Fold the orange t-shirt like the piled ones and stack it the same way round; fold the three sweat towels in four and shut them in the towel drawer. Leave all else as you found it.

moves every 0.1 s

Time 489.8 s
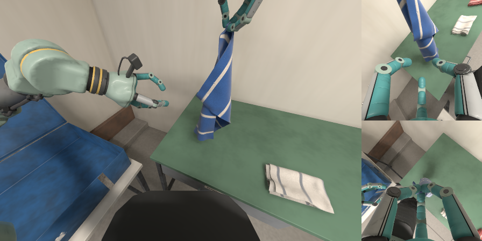C542 R533506355480587546594531483000t500491644i507501643m493503643e591492289 L483551334574553542552496415050t500533647i528484647m472484647e377548294 E500542

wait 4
L503499503500503500500
L506500507500507499500
L509501512500509498500
L511501515500510498500
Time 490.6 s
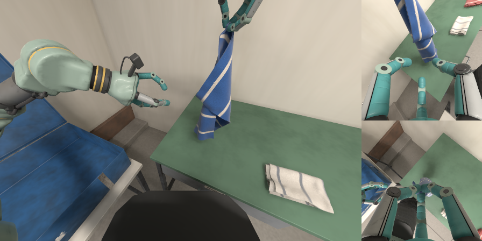C542 R533506355480587546594531483000t500491644i507501643m493503643e591492290 L484552336576552538547496412050t500533647i528484647m472484647e378550296 E500542

L513501518500511498500
L514501520500511498500
L516501522500511498500
L516501523500510498500
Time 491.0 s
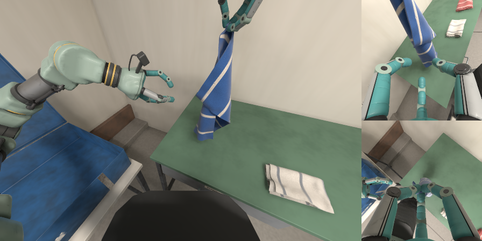C542 R533506355480587546594531483000t500491644i507501643m493502643e591492289 L488552343582551528535495407050t500533647i528484647m472484647e383553300 E500542

L517501523500510498500
L517501523501510498500
L517502522501511498500
L517502521501511498500
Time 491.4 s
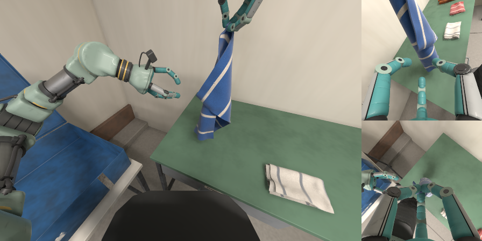C542 R533506354480587546594531483000t500491644i507501643m493502643e591492289 L494553350585549518524494403050t500533647i528484647m472484647e390555306 E500542

L516502519500510498500
L516502518500510498500
L515502515500510499500
L515503513500510499500
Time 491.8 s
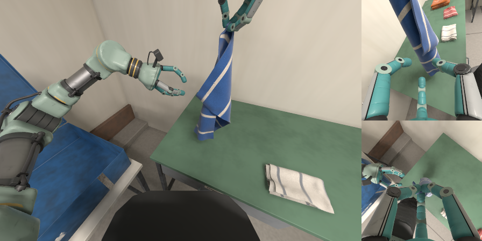C542 R533506354480587546594531483000t500491644i507501643m493502643e591491289 L499554356588547507512494401050t500533647i528484647m472484647e398557312 E500542

L514503508500510499500
L513503505500510498500
L512503500
L513503497500504499500
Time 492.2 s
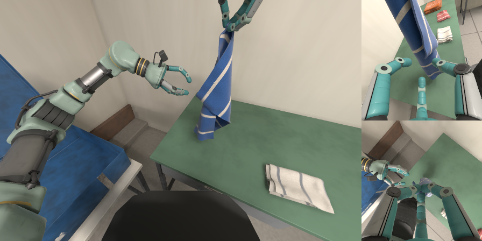C542 R533506354480587546594531483000t500491644i507501643m493502643e591491289 L503556359589546498501493400050t500533647i528484647m472484647e405557315 E500542

L515504493
L518505492
L520505491
L521505490
